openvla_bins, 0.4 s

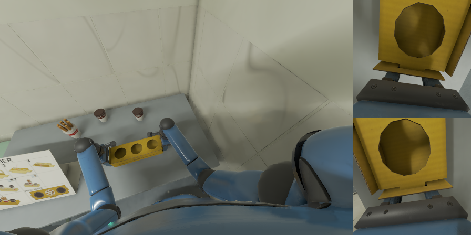R -83 176 849, -15 62 77, -29 -77 57, 50. L -390 252 791, 15 55 82, 30 77 -57, 50. Base. Camera 1693, 0 -59 -81

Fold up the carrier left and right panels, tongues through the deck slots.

130 137 141 131 136 122 145 127 137 140 125 120 133 150 128 128 128
